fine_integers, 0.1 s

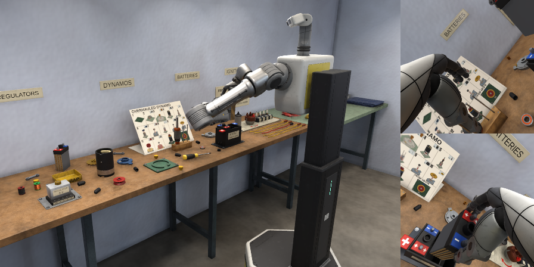R 599 -47 1099, 0 0 -100, 100 0 0, 78, tips 11 2 134, 26 96 135, 7 96 136, -11 47 60. L 592 192 1023, 51 3 -86, -80 37 -47, 93, tips 10 4 134, 26 -106 135, 7 -106 135, -11 -44 71. Base. Camera -822 1516 1538, 70 -65 -30, -68 -74 1
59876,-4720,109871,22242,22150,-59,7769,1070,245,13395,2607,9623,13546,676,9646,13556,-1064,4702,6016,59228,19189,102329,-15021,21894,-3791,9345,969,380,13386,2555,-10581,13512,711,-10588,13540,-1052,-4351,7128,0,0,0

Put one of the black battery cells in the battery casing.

59859,-4605,108880,22242,22172,19,6313,1220,4241,12895,2474,7640,13444,588,7644,13220,-1063,4708,6014,59059,23959,103326,-13216,21435,-4239,9369,981,411,13382,2549,-10573,13485,666,-10603,13541,-1053,-4341,7160,1,13,0
